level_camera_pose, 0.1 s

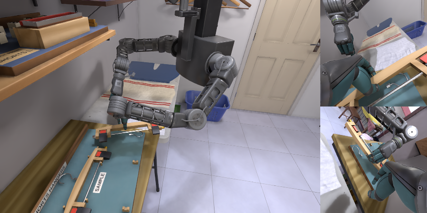R -242 563 855, -39 92 -4, 20 4 -98, 11, tips 15 29 124, 15 65 125, 7 44 74, -10 40 66. L -160 606 712, 4 100 3, 21 2 -98, 22, tips 16 -27 124, 21 -65 125, 5 -64 125, -13 -63 122. Base. Camera 1500, 2 56 83, 100 -4 0
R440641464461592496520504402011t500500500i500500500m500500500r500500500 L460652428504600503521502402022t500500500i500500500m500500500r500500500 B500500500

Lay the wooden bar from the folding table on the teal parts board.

R440641464461592496520504402010i500500499 L457652425504600501496501400008t501465485i499519493m500510496r501505498
